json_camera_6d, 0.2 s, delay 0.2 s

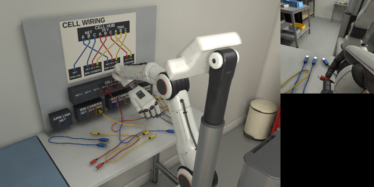R 80 116 1305, 35 70 63, 51 42 -75, 0, tips 24 52 154, 26 78 156, 9 64 90, -14 60 80, -31 59 73. Base. Camera 772, 1 -88 -47
{"arm": {"position": [0.080, 0.116, 1.305], "rotation": [0.788, -0.579, 0.211, 0.510, 0.421, -0.750], "gripper": 0.000, "thumb": [0.024, 0.052, 0.154], "index": [0.026, 0.078, 0.156], "middle": [0.009, 0.064, 0.090], "ring": [-0.014, 0.060, 0.080], "little": [-0.031, 0.059, 0.073]}, "base": [0.000, 0.000, 0.000]}

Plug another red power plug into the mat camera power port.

{"arm": {"position": [0.043, 0.085, 1.294], "rotation": [0.497, -0.725, 0.476, 0.851, 0.301, -0.431], "gripper": 0.000, "thumb": [0.027, 0.069, 0.146], "index": [0.029, 0.062, 0.147], "middle": [0.009, 0.064, 0.089], "ring": [-0.014, 0.061, 0.080], "little": [-0.031, 0.059, 0.072]}, "base": [0.000, 0.000, 0.000]}
